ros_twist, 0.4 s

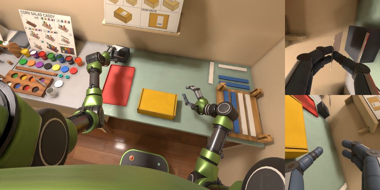R 527 -156 187, 73 65 -22, 43 -19 88, 40, tips 0 -29 145, 12 28 146, -12 28 146. L 765 368 175, 97 -10 -21, -21 2 -98, 0, tips 0 6 144, 12 -6 146, -12 -6 146. Base. Camera 97 14 891, 45 10 -89, 21 -98 0

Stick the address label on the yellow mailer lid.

right_twist: {linear: {x: 0.001, y: 0.015, z: -0.015}, angular: {x: 0.11, y: 0.47, z: -0.46}}
right_gripper: {position: 0.034}
right_thumb: {thumb_x: 0.000, thumb_y: 0.008, thumb_z: 0.000}
right_index: {index_x: 0.000, index_y: -0.007, index_z: 0.000}
right_middle: {middle_x: 0.000, middle_y: -0.005, middle_z: 0.000}
left_twist: {linear: {x: -0.182, y: -0.104, z: 0.009}, angular: {x: 0.03, y: -0.03, z: 0.16}}
left_gripper: {position: 0.000}
left_thumb: {thumb_x: 0.000, thumb_y: 0.000, thumb_z: 0.000}
left_index: {index_x: 0.000, index_y: 0.000, index_z: 0.000}
left_middle: {middle_x: 0.000, middle_y: 0.000, middle_z: 0.000}
cmd_vel: {linear: {x: 0.000, y: 0.000}, angular: {z: 0.000}}
